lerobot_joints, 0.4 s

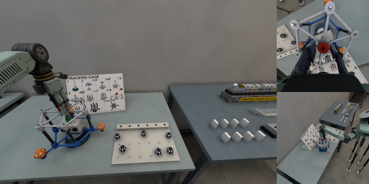R joints -73 116 82 82 65 101 21, 700 250 250, 0 0 -100, 55 83 0, 45. Torso joints 619. Base. Camera 242 -22 581, 81 -21 -55, -25 -97 0
{"j1.pos": -73.2, "j2.pos": 116.1, "j3.pos": 81.9, "j4.pos": 81.7, "j5.pos": 64.6, "j6.pos": 101.0, "j7.pos": 20.8, "grip.pos": 37, "t1.pos": 619.4, "forward.pos": 0.0, "left.pos": 0.0, "turn_left.pos": 0.0}

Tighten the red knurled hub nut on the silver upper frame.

{"j1.pos": -73.3, "j2.pos": 115.9, "j3.pos": 81.6, "j4.pos": 81.8, "j5.pos": 65.0, "j6.pos": 101.1, "j7.pos": -27.6, "grip.pos": 37, "t1.pos": 619.9, "forward.pos": 0.0, "left.pos": 0.0, "turn_left.pos": 0.0}
